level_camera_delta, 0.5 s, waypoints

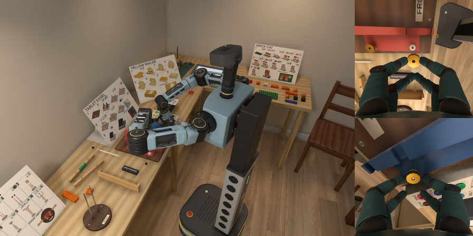R -48 1160 1355, 19 97 18, -70 0 72, 34, tips 18 -27 130, 19 23 130, -19 21 130, -19 -23 130. L -160 1071 1064, 1 100 0, 94 -1 -35, 19, tips 19 17 130, 19 -18 130, -19 -3 129, -19 6 129. Base. Camera 1212, 1 64 77, 100 -1 0

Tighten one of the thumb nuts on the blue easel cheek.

R496500503500461500499t500502501i500501501m500505501r500496501 L500500500500500500485t500472485i499540474m500538468r500461470 B500500500
